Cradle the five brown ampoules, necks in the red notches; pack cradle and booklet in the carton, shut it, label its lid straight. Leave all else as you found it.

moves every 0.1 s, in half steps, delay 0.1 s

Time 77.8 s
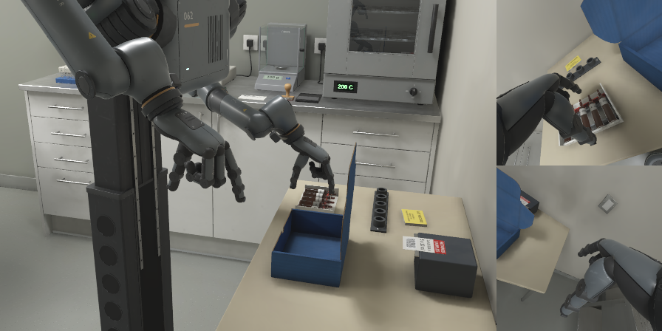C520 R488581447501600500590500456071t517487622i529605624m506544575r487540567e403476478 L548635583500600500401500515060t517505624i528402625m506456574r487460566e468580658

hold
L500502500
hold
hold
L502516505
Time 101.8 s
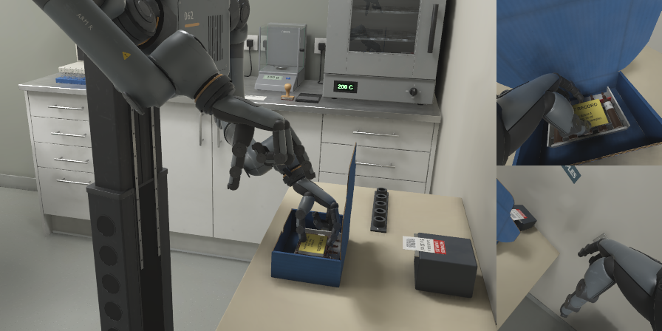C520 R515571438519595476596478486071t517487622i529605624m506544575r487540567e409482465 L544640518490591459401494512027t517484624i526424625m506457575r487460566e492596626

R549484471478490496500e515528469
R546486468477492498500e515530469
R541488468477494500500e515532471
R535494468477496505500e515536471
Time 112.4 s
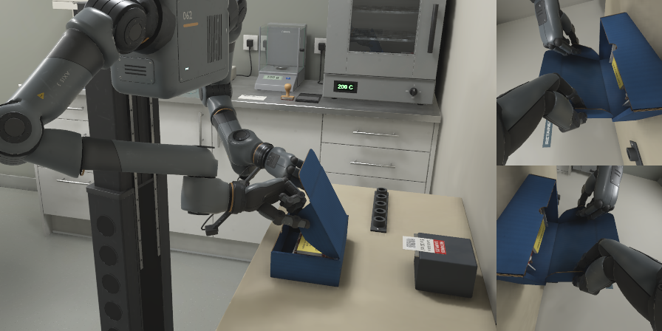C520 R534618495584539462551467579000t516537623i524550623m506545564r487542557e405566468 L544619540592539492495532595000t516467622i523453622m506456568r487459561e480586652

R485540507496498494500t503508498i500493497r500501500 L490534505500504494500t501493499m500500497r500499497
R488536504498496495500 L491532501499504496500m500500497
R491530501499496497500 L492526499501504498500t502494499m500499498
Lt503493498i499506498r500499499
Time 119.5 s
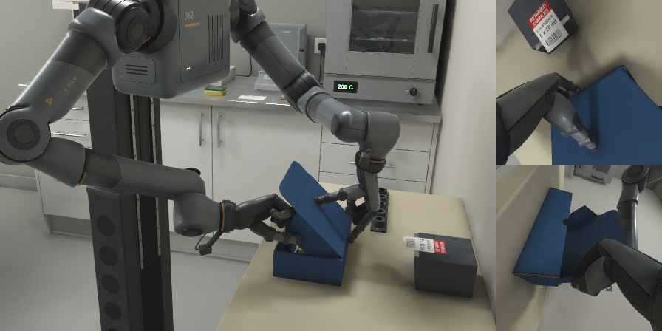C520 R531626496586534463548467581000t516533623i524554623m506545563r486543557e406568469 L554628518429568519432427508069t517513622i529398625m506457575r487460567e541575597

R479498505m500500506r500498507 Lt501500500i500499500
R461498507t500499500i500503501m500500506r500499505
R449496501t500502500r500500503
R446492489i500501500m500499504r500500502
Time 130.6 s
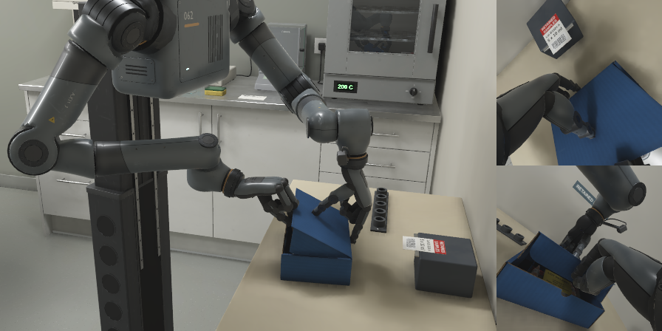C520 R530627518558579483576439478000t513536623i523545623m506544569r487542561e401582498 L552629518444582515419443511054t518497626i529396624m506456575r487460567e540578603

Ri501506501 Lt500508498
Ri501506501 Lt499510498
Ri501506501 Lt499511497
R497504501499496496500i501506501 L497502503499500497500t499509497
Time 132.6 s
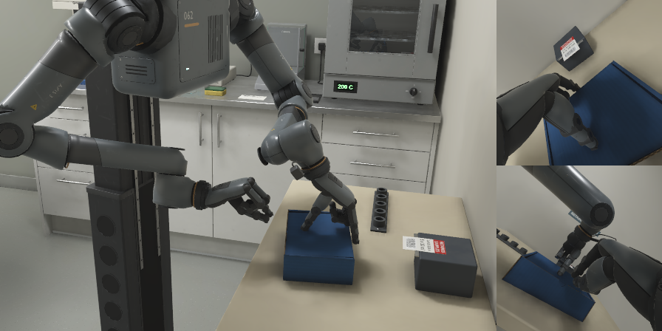C520 R515625519575565489564424491000t513537623i524548624m506544569r487542561e389573497 L551636519488599503402488515068t517511622i529396624m506456575r487460567e535582612

R498494499t501483501i502523501m500500505r500499505
Rt501488500i501514499m500500504
Rt502495500 Lt501497501
Rt501500500i500500499m500500501
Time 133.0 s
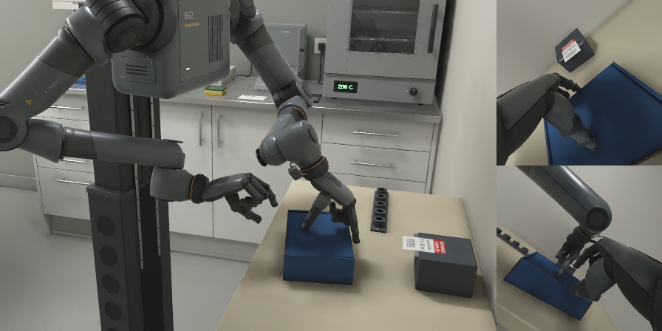C520 R514624520573567489566426490020t514521623i526571625m506544574r487540566e386570499 L551636518489599503402489515069t516512622i529396624m506456575r487460567e535582612

Rt501501500 L502494501
Ri500499500 L506474500e513490500
Rt501501500 L509456510499508497500t500496502i499508501
Ri500499500 L508446526495522496500t500492501i499513501
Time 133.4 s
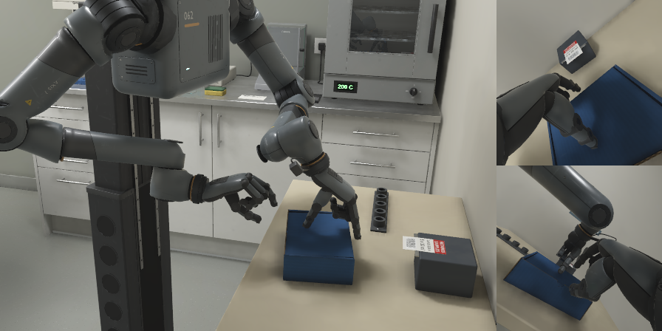C520 R514624519574567489566426490019t515522623i526571625m506544575r487540567e386570499 L552632519490599503402490516066t517510623i529396624m506456575r487460567e536581612

R511500500502502501500 L505454544494536494500t500488500i499513500
R529498496506506500500t501501500i500499500 L504472561491548490500i499510499
R553498487510512501500 L502486571491554490500t500494499i499510500
R575496480514518503500e540550559 L501492575491556490500t500495499i499512500e511436623
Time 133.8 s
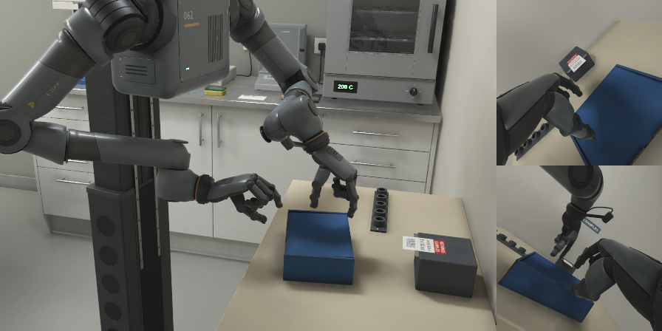C520 R519624518573567489566426486018t516523623i526570625m506544575r487540567e387572501 L553624529497600499411497545046t517497624i527412625m506456575r487460567e541576628

R587496478516522504500e558556544 L501496573489556490500t500491500i499513500e504424618
R589496477518522502500e571556521 L501500573489554490500t500488500i499512500e492416610
R589496477518520502500e579552505 L499500574491554490500t500490500i499512500
R587496476516520504500e583546500 L498500578491554490500t500491500i499512500
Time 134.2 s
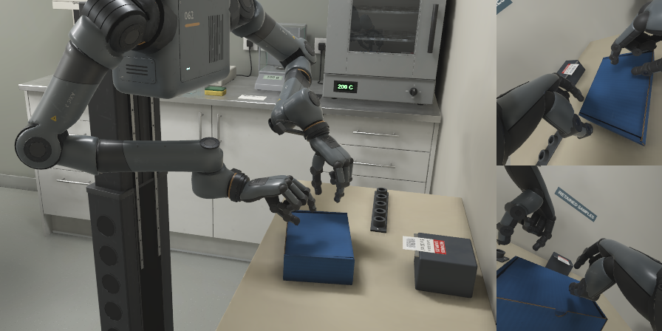C520 R538623514570570486564431466017t517523623i526569625m506544575r487540567e399584511 L553623545504600492437509577030t517488624i526427625m506456575r487460567e541560654

R587496476516522504500e588542504 L496498575490550492500t499492500i499508500
R587498478518522502500e590536509 L499498561491538495500t500491500i500506500
R587498478518520502500e595530496 L500500540495524496500t500490500i500504500
R587498476518520504500e604522470 L500502517t500489500
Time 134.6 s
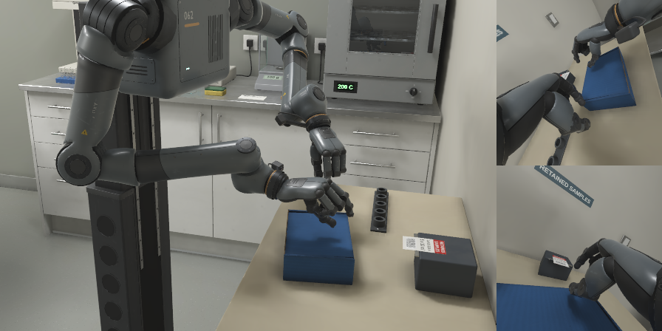C520 R557623509566574485558438448017t517523623i526569625m506544575r487540567e418593512 L552622559506599484466517592015t517478624i525437625m506456575r487460567e536542669

R588498474518520504500e611512451 L502502501500502500500t500491498i499510497m500500499r500500499
R588496474516522504500e614500448 L501500496t500499500i500500499m500499500r500500501
R576496478514520503500e603492456 Lt500499500i500499500m500499500r500500501
R559496485512514502500e579488469 Lt501488497i499508497m500500499r500500499
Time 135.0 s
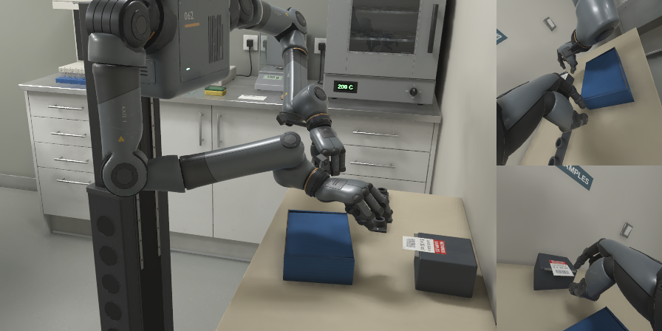C520 R578622504561578484549448431017t517523623i526569625m506544575r487540567e448595502 L553622560506598484468517593005t517471623i525441624m506456575r487460567e535540671

R535496491506508500500e547490481 Lt500499500i500498501m500501500r500500499
Re520494490 Lt501494499i500504499
R501500498 Lt500505501i501493502m500500501r500500501
R498500499 L498500499
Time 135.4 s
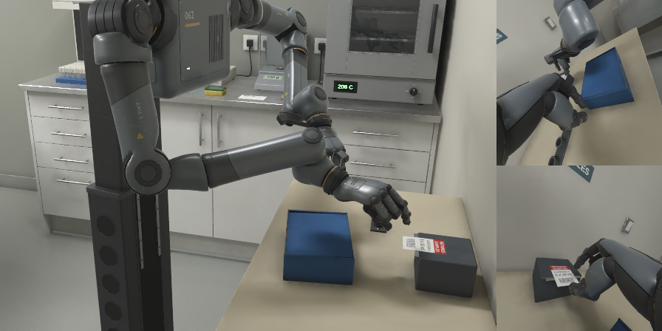C520 R582622503560579484547450427017t517523623i526569625m506544575r487540567e454594499 L553622560506598484468518593000t517465623i524444624m506457575r487460566e535540671

Lt499503501
R503510499e504500495
R506526496502502501500e514494484
R508534490e519492483
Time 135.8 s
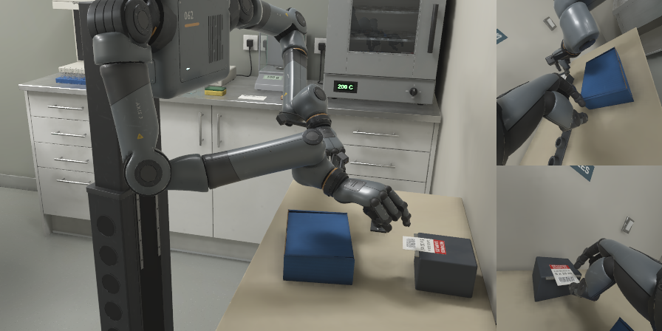C520 R583624502560579484547450427017t517523623i526569625m506544575r487540567e456593498 L552623560506598484468518593003t517468624i525440625m506456575r487460567e535540671

R510534489500502500500e519494494
R516528491
R519518494
R521510495
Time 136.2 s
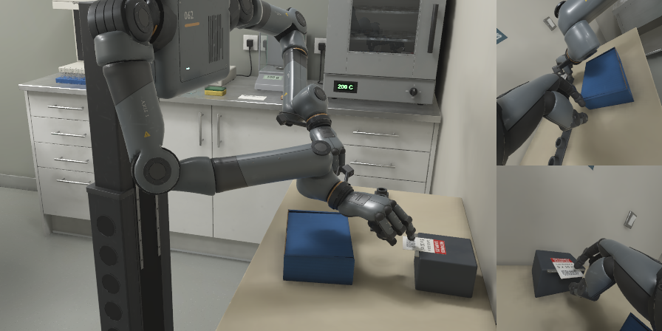C520 R586630500560579484546450426017t517523623i526569625m506544575r487540567e459592497 L552623560506598484468517593003t517468624i525440625m506456575r487460567e535540671

R524504494
R517500493t500504500i500496500
hold
R498498499i500496500
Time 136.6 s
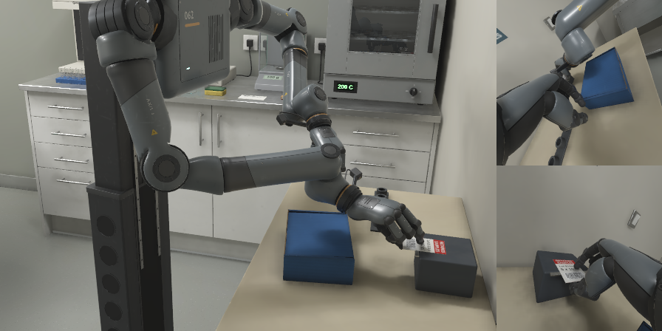C520 R590631499560579484546450426015t517525623i525568625m506544575r487540567e463591498 L553623560506598484468517593003t517468624i525440625m506456575r487460567e535540671

R496498501t500503500i500495500
R497498501t500503500
R497498501i500495500
R497498501t500503500i500495500
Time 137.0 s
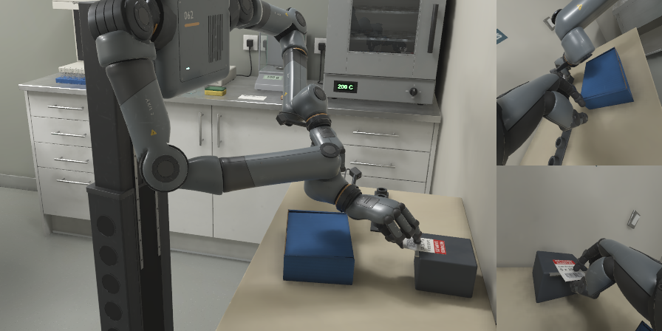C520 R589631499560579484546450426008t517529623i525562625m506544575r487540567e463592497 L552623560506598484468518593003t517468624i525440625m506456575r487460567e535540671

R497498501t500503500i500495500
R497498501t500503500i500495500
R496498501t500503500i500495500
Rt500503500i500495500
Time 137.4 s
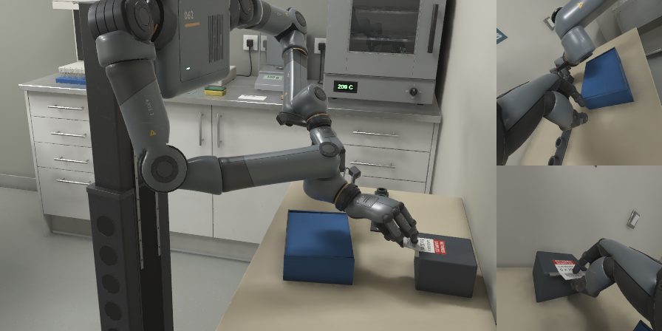C520 R589630500560579484546450426002t517532623i524556625m506544575r487540567e462592497 L552623560506598484468517593003t517468624i525440625m506456575r487460567e535540671

Rt500504501i500494500
Rt500504500i500499499
Rt500502499i499496498
Rt501505498i499492497m500500498r500500499
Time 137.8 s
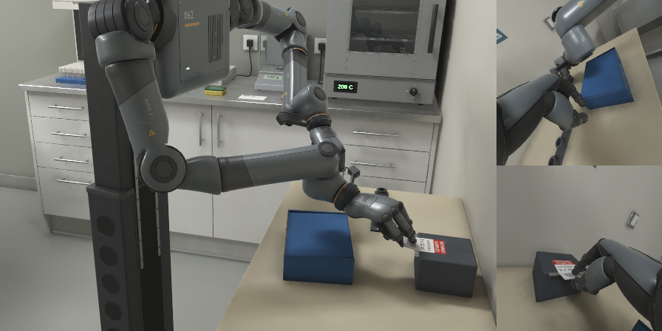C520 R588630500560579484546450426000t517534624i524555626m506544575r487540567e462592497 L552622560506598484468518593003t517468624i525440625m506456575r487460567e535540671

R503494499t501508497i499488495m500500497r500500497
R503482499i499488495
R505474498t501509498i499489496m500500497r500500497
R508470496i499492497m500500497r500500497
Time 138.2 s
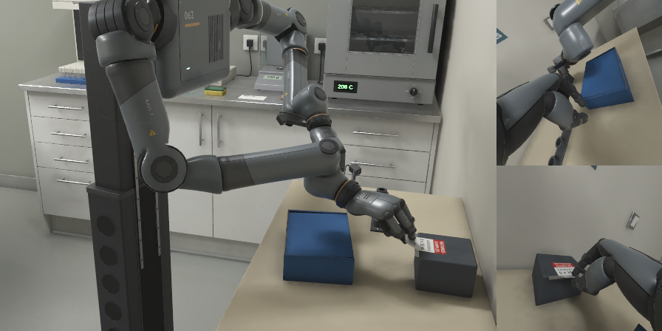C520 R589628499560579484546450426000t517537623i524550623m506544572r487540564e462592497 L553623560506598484468517593003t517468624i525440625m506456575r487460567e535540671

R508466496i499494498m500500497
R508464496t500508497i499493497m500500497r500500497
R507458498499500497500t501506498i500494498m500500497r500500497
R505452498498500493500t501502499i500497499m500500497
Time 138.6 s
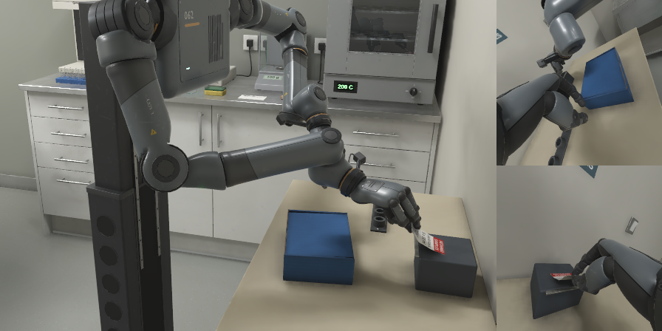C520 R591620499560579484546450426000t517538622i524549624m506544569r487540561e463591496 L552623560506598484468517593003t517468624i525440625m506456575r487460567e535540671

R490456503498500489500t501501500i500498500r500501498
R466468513497498486500r500501500
R441482521496496488500t501503499
R425494524498494489500m500500501
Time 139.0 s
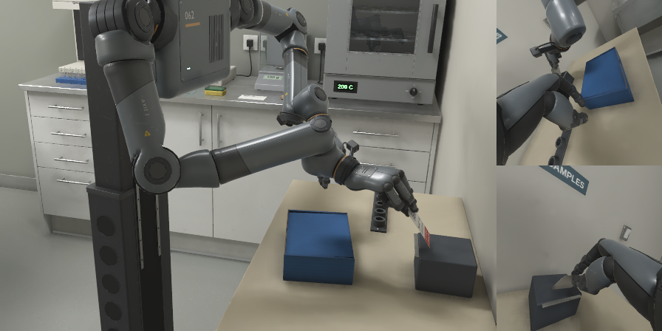C520 R587612500566573483542445428000t517537623i524549624m506544566r487541559e459592495 L553623560506598484468517593003t517468624i525440625m506456575r487460567e535540671

R420502527498492489500t501504499i500497499
R420504529498492489500t501505498i500496498m500501499r500501499
R420504529498494489500t501506498i500495497m500501498
R420504529497494490500t501507498i500494497r500501498
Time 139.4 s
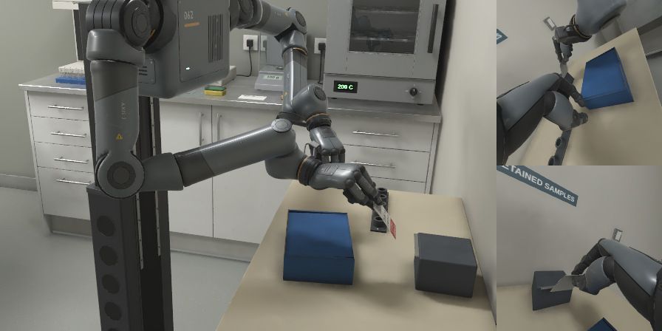C520 R567612507574566486541440431000t516538622i524549624m506545566r487542558e438593494 L552623560506598484468517593003t517468624i525440625m506456575r487460567e535540671

R420506529499494491500t501508498i499493497m500500498
R420506529500494489500t501507498e429484491
R420506527498492489500i499492497e431480490
R422510527497492490500r500500499e434478495
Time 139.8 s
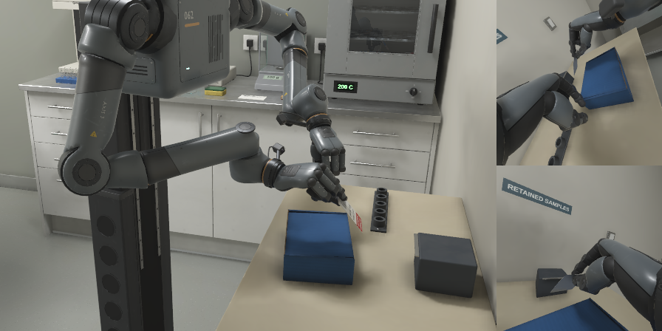C520 R552613512578561489540436434000t516539622i524549624m506545564r486543557e425591492 L552623560506598484468518593003t517468624i525440625m506456575r487460567e535540671

R432520524497494490500e445480499
R447532517499496491500e464486500
R464540511499498491500e482494502
R479542505t501504499i499495498e496500505
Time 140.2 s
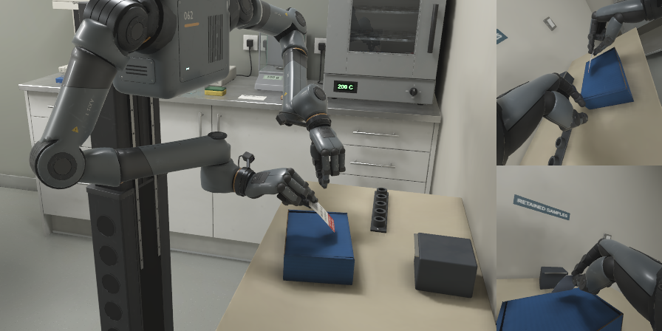C520 R538618517583555491538433436000t516539622i524549624m506545564r486543556e413587491 L552622560506598484468518593003t517468624i525440625m506456575r487460567e535540671

R490530503499500496500t501501500i500498500m500500501r500500501
R497514501m500500502r500499502
Rm500500503r500499503
hold
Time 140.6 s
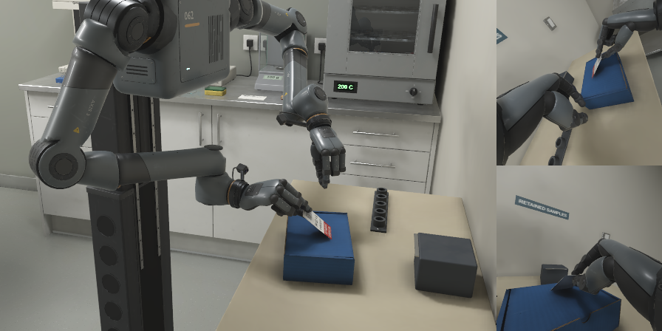C520 R536623517585553491536431437000t516538623i524549624m506545565r487542557e413587492 L552623560506598484468517593003t517468624i525440625m506456575r487460567e535540671

Rt501503499r500500502
R500504500i500497499 L500500487
R500512500 L501500462
R500518500 L501500437
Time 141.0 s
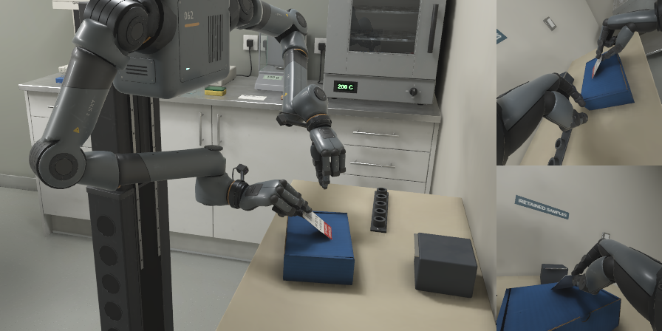C520 R536623517585553491536431437000t516538623i524549625m506545567r487542560e413587492 L552623558506598484468517593003t517468624i525440625m506456575r487460567e535541670

R500520500m500500501 L499502419
R499520502499502502500 L499504413
R499520502 L500504417
R499516502 L500506423
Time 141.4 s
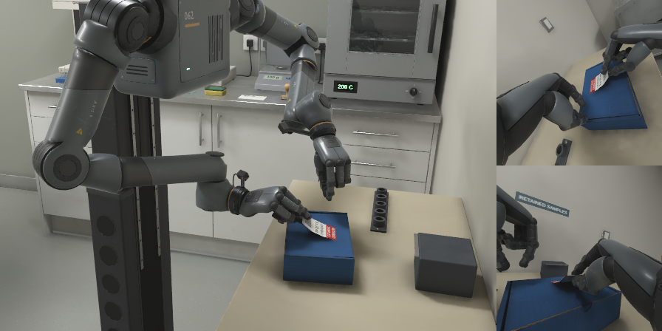C520 R536628517584553490536431437000t516538623i524549624m506545568r487542560e414588493 L553623541506599484468517593003t517468624i525440625m506456575r487460567e543550659

L500510430499500502500
L499512438
L500512447e514522450
L501508462
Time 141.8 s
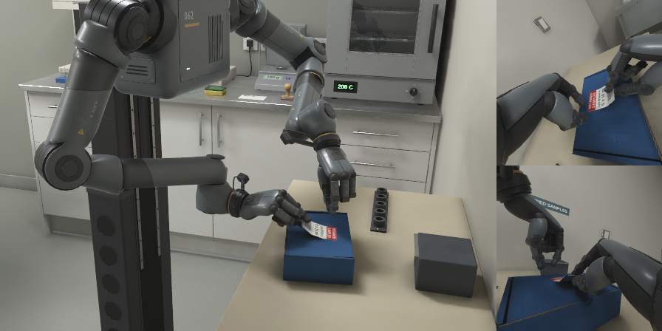C520 R536629517584553490536431437000t516538623i524549624m506545568r487542560e415588494 L553626526505599484468517593003t517468624i525440625m506456575r487460567e548559645

L500502483
hold
hold
hold
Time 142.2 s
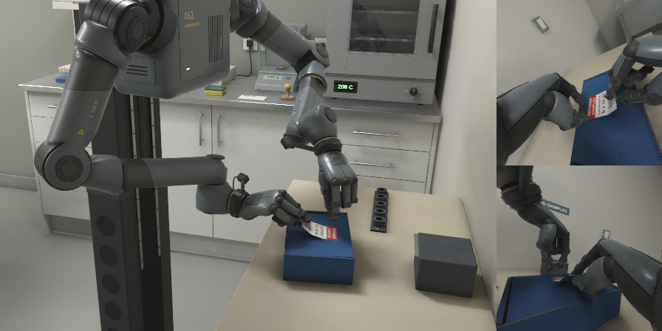C520 R536629517584553490536431437000t516538623i524549624m506545568r487542560e414588494 L553626523505599484468517593003t517468624i525440625m506456575r487460567e549561640

L498506487
L497510471
L496512464501502498500
L496512464
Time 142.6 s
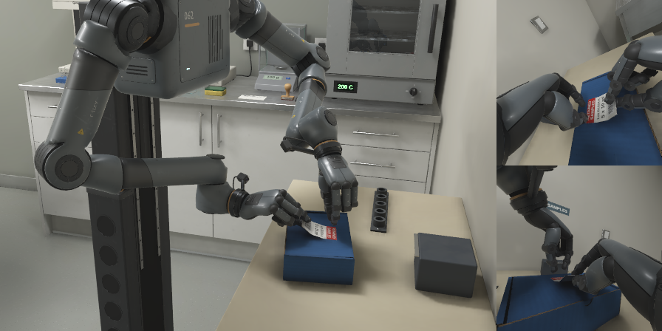C520 R536629518584553490536431437000t516538623i524549624m506545568r487542560e414588494 L552628519505599484469517593003t517468624i525440625m506456575r487460567e549562638

L496512469
L497512478
L498512489
L499514496
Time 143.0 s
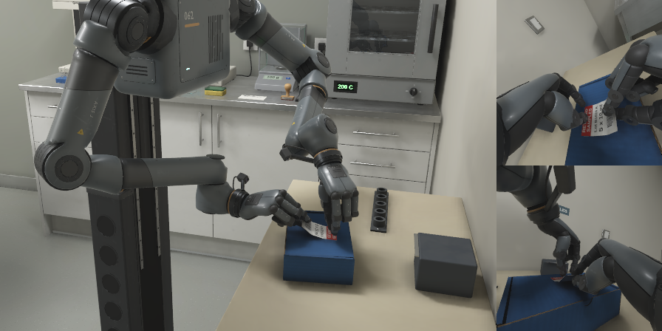C520 R536629517584553490536431437000t516538623i524549624m506545568r487542560e414588494 L552631513506599484469517594003t517468624i525440625m506456575r487460567e549566631

L498514499
L499514502
L502516501
Rt502505499i500496499 Lt501501500
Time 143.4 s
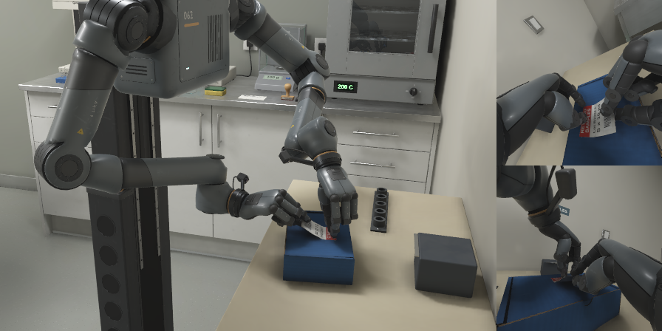C520 R536629518584553490536431437000t516538623i524549625m506545568r487542560e415588494 L551632513506598484470517594002t516467623i525440625m506456575r487460567e549567630

Rt502506498i500495498m500500499r500500499 L502514501
Rt501504499i500497499 Lt502501501
Lt502502501
hold
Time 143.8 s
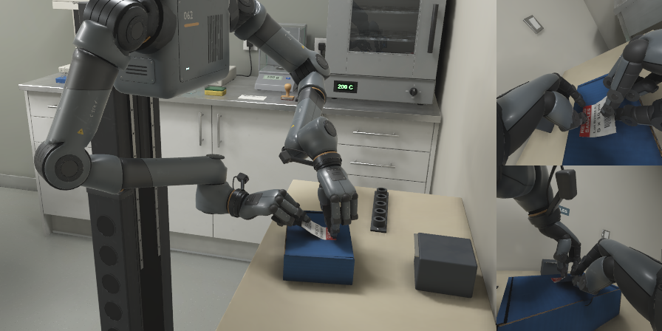C520 R536629518584553490536431437000t516537623i524548624m506545567r487542559e415588494 L551632513506599484470517594003t516467623i525440625m506456575r487460567e549567630

Rr500500501
hold
L502512501
L502506501
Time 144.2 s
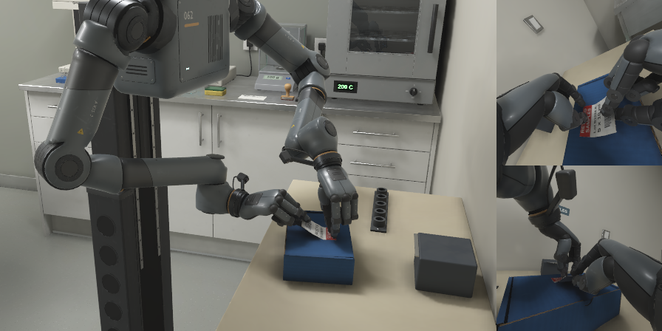C520 R536629518584553490536431437000t516538623i524549624m506545567r487542560e415588494 L552632513506599484470517594003t516467623i525440625m506456575r487460567e549567630

Rt501503499i500498499m500500501 L500498500t502503501
Rt500501500i500499500m500500501 L500494500
Rt500499500i500501500m500500499 L500492500t500502501
Rt500499500i500502501m500500499 Lt499499500
